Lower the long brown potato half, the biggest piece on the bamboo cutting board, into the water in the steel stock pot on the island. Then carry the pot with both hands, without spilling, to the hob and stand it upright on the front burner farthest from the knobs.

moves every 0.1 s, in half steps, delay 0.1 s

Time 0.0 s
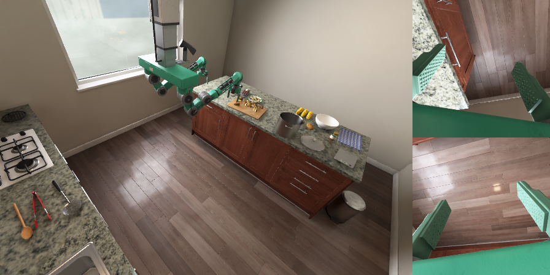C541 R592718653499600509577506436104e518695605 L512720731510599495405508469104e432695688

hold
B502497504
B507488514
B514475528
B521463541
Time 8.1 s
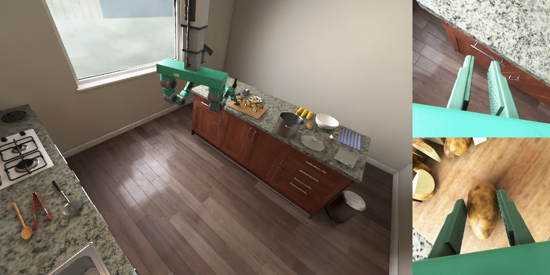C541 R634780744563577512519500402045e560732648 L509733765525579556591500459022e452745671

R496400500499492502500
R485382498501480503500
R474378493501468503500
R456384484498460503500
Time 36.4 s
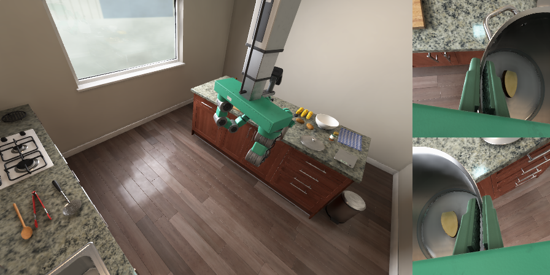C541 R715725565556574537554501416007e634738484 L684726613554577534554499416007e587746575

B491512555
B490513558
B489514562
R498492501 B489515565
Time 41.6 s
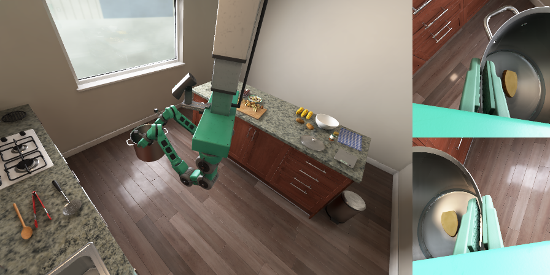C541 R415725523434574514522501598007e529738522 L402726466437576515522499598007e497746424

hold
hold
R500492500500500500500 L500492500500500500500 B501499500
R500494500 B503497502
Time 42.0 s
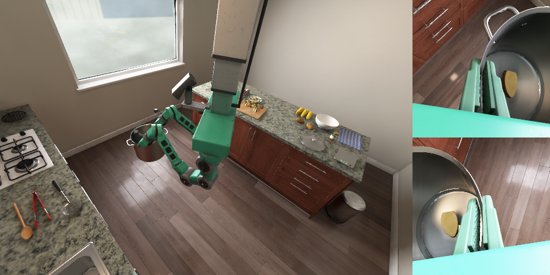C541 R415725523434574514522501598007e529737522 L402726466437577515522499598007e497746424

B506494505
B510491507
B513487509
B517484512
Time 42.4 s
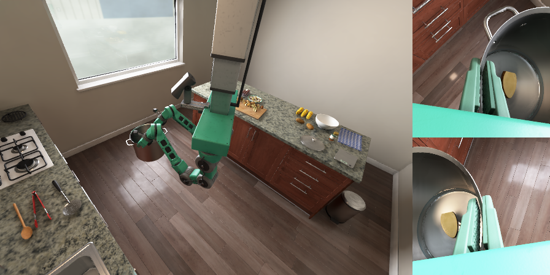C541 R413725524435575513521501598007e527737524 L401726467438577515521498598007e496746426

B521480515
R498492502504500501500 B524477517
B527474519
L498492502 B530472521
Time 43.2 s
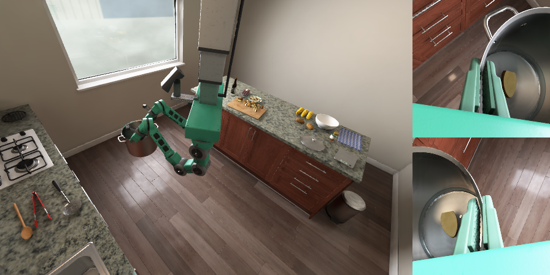C541 R389726534434575506510501599007e503737547 L384726476436577508510498599007e483746446

B544459530
B546457532
B548456534
B550454535
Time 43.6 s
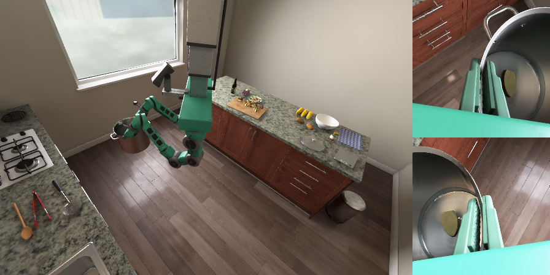C541 R369726541433575500501501600007e481737564 L368726483436577502501498600007e470746462

B552452536
B554451537
B555450539
B557449540
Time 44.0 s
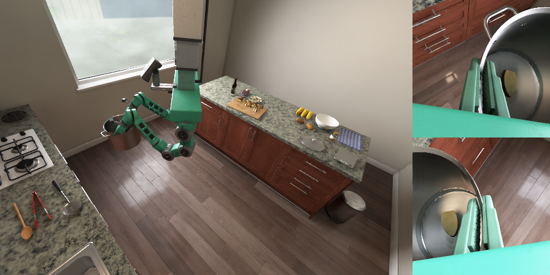C541 R345726547434574493491501600007e453737582 L350726489436577496491498600007e453746479

B557449539
B558448539
B557448539
B558447541
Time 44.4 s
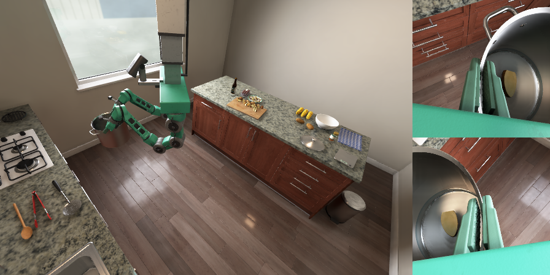C541 R317725550435574486479501598007e421737597 L329726494437577488480498598007e433746495

B557448540
B557448540
B556449539
B555450538
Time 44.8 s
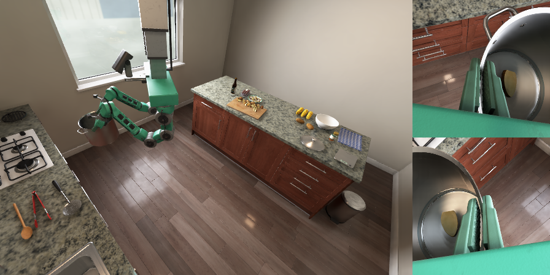C541 R289726550437574478468501595007e387738609 L308726495439577481468498595007e411746509

B554451537
B553452537
B551453536
B549455534
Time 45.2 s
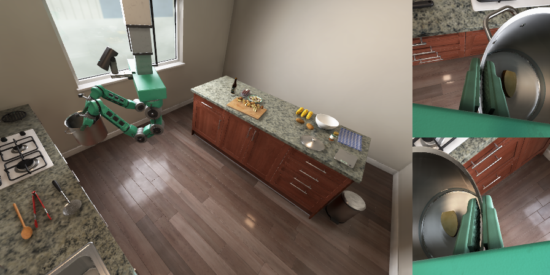C541 R263726547440574471458501591007e354737616 L288726495441577474458498591007e388746520

B546457532
B544459531
B543460530
B540463528
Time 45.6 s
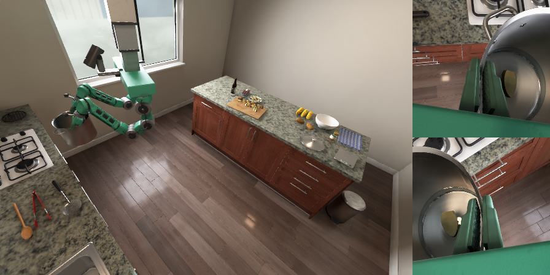C541 R240726542443575466449501586007e324737620 L270726492444577469449498586007e368746527

B537466526
B533469524
B531471522
B528473520
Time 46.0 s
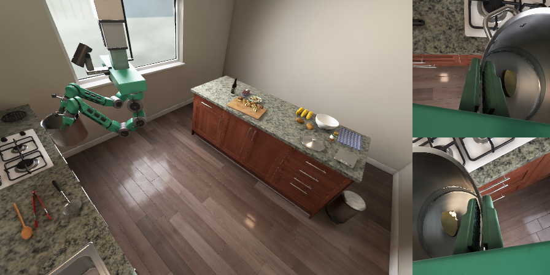C541 R223726537446575461442501582007e300737621 L256726489447577464443498582007e351746531

R497490499 B525477517
B522480515
B518483513
B514486510
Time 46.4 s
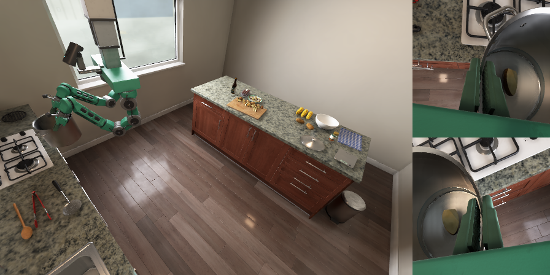C541 R211726532448575458438501579007e284737620 L247726486449577462438498579007e339746533

B510489508
B507493505
hold
hold
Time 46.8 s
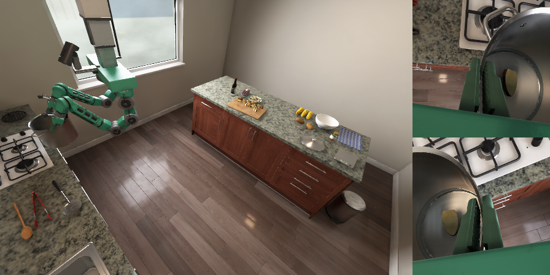C541 R205725530449574457436501577007e276737620 L243726485449577460436498577007e334746535

hold
hold
hold
hold
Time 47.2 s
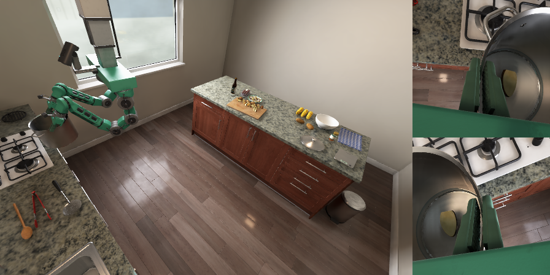C541 R206726529449575457436501577007e276737619 L243726485450577460436498577007e334746534

L499492498498500496500
hold
hold
hold
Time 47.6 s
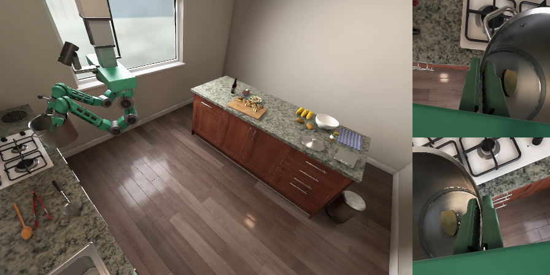C541 R206726530449575457436501577007e276737619 L243726485450577460437499577007e334746534

hold
R491492487 L492492489
R480490472501498502500 L482490475500498500500
R467488454 L473490458498496501500
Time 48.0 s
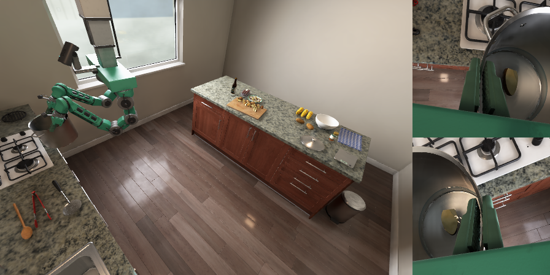C541 R205726529449575457436501577007e276737619 L242726484450577460437499577007e333746534

R462490446502496504500 L468490449497496499500
R456492435501496502500 L464492440499494498500
R448492424501494502500 L458492434499492498500
R445488418501494502500 L455490429499490498500
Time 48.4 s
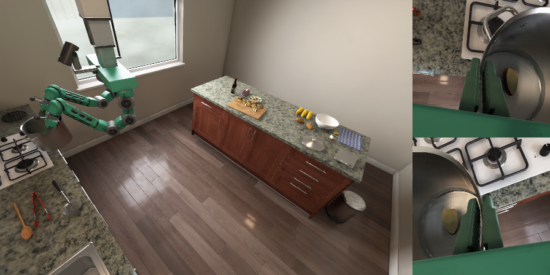C541 R198726518450574456434501575007e270734610 L236726475451576458434499575007e328743530

R443488419502494504500 L455490429499490498500
R445488418501494502500 L456490430499490498500
R445488418501494502500 L456492430499490498500
R445486418501494502500 L455490429499490498500
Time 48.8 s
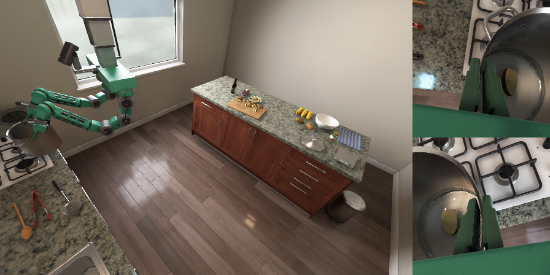C541 R186726501453574453430501571007e261727598 L227726460453576455430499571007e320738523

R445486418502496504500 L454490427501490497500
R445488418502498504500 L451490424501492497500
R446488420 L450492423499494498500
R452500428501500502500 L454504431
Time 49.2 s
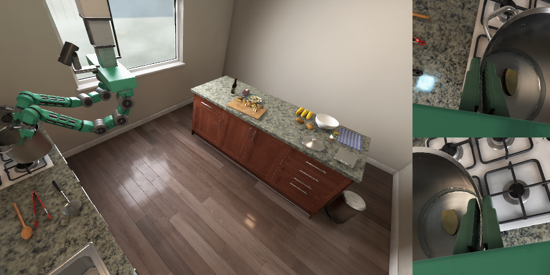C541 R175726484455574451427501568007e252717587 L218726445456577454427499568007e313730515

R463514443 L464518445
R478528467 L477530465
R489530483 L488530482
R496522493 L494524494
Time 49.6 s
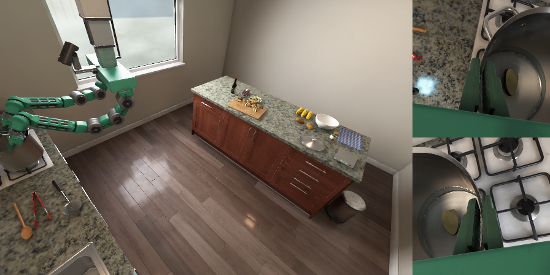C541 R167731472455574450426501568007e247709579 L210732433456576453427499568007e309724510

R498514496 L496514497
R496506497 L496508497499496498500
R498508496 L498510496
R499508498 L499510498
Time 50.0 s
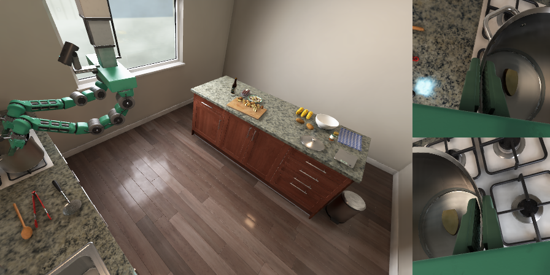C541 R166736472455574450426501568007e247710579 L209736433455576453426499568007e309726511

R503508501
hold
hold
R502504499 L499506498
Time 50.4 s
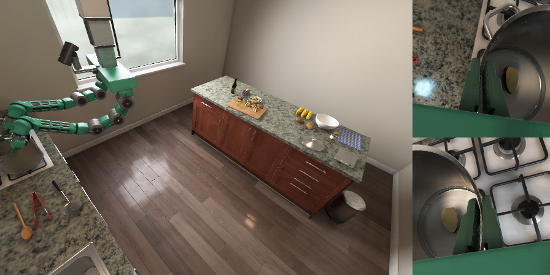C541 R166737472454573449426501568007e247711580 L209737433455575452427499568007e310727511

R502508499 L499510498
hold
hold
hold
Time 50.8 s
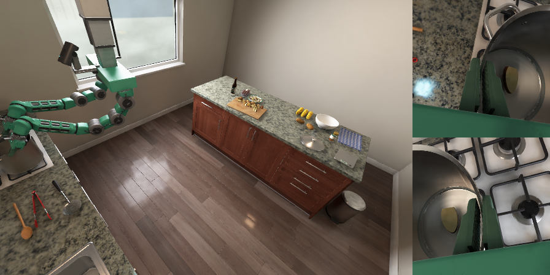C541 R166737472454573449426501568007e247711580 L209737433455575452427499568006e310727511

R501514497502502499524 L499518498503496496524
hold
R502514499
R503514501504502498500
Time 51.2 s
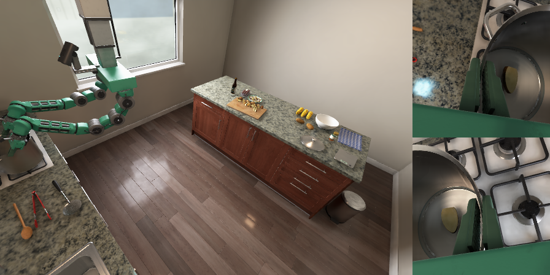C541 R166737471455573449426501568007e247711580 L209737432455576453427498568006e310727511

hold
hold
L503506501
hold
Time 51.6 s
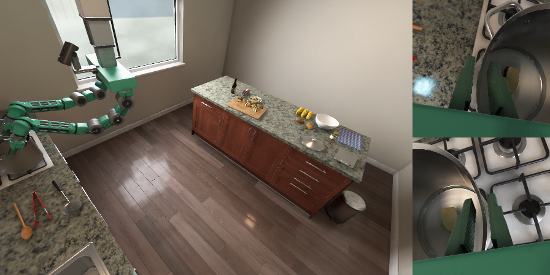C541 R166738471455574450427501568024e247711579 L209739432456576453426499567024e309726511

hold
hold
R505494504 L505494504
R512480514 L514480513
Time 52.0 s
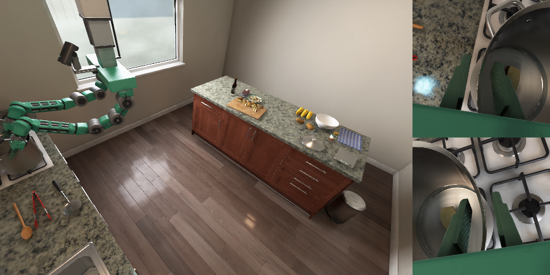C541 R166739471455574450427501568031e247711579 L209739432457577452425499567031e309726511

R523462526 L522462524
R533448537 L530446536
R541442544500500500539 L539440543500500500539
R547442550 L545440551
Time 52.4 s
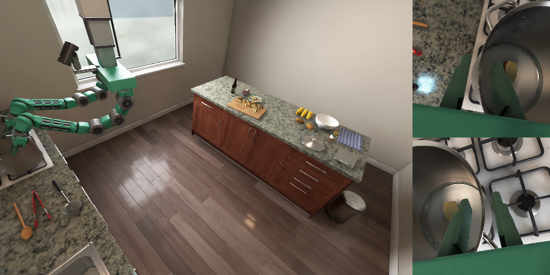C541 R170732476455574450427501568031e250714582 L213732437457577452425499567031e311728513

R553452558 L551450557
R555462561 L554460559
R556468563e532520539 L555468561e515512515
R555472561 L555470561e519522524
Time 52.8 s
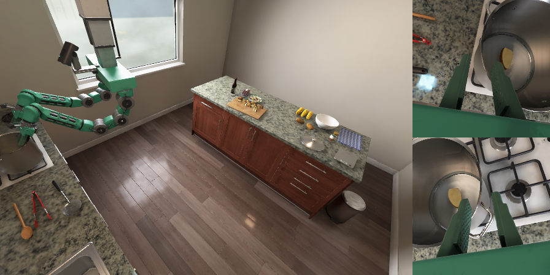C541 R181721488454574450427501568031e256720589 L223721448456576452425499567033e315731517

R546476552 L548476552
R534484538 L536484538
R520490521 L520490521
R509496509 L506496508
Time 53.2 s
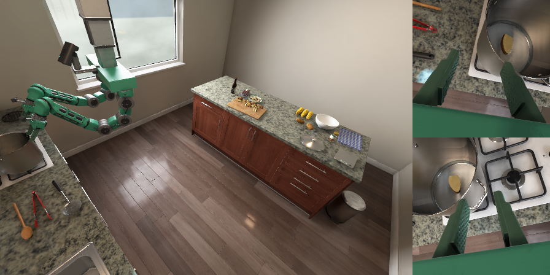C541 R191716499454574450427501568041e261723596 L233716459456576452426499567067e319735522

hold
L500500500
hold
hold
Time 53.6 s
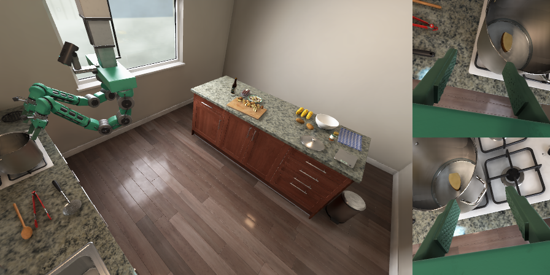C541 R192716500455574450427501568070e262724597 L234716460457577452425499567070e319735522

hold
hold
hold
hold
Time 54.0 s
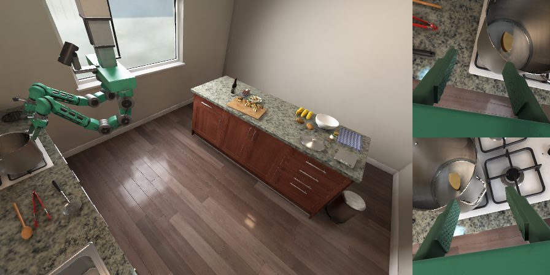C541 R192716500455574450427501568070e262724597 L234716460457577452425499567070e319735522

hold
hold
hold
hold
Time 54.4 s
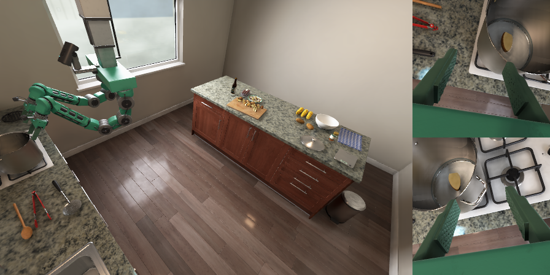C541 R192716500455574450427501568070e262724597 L234716460457577452425499567070e319735522

hold
hold
hold
hold
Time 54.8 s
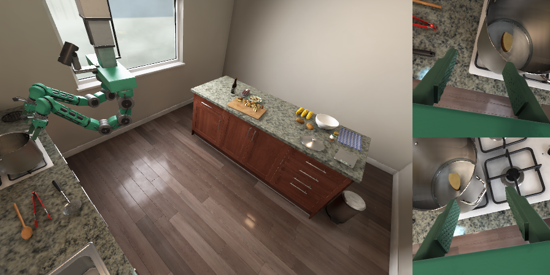C541 R192716500455574450427501568070e262724597 L234716460457577452425499567070e319735522

hold
